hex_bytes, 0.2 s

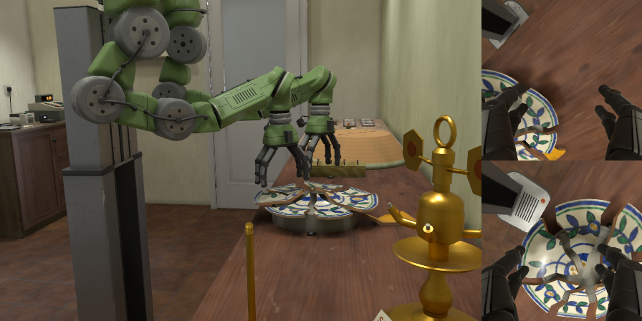R 104 283 1196, 2 100 2, 92 -3 39, 112, tips 19 -65 147, 18 64 147, -18 64 147, -18 -64 147. L 234 283 1369, -3 100 -5, 77 5 64, 113, tips 19 65 147, 18 -64 147, -18 -65 147, -18 65 147. Base. Camera 392, -1 19 98, 100 3 0

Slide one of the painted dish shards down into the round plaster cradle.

6096BA7E97BA82267A0008017E58018008278018008288028007DD80267162D8178A47D96A7194800800800800800800800800800800800800800800800
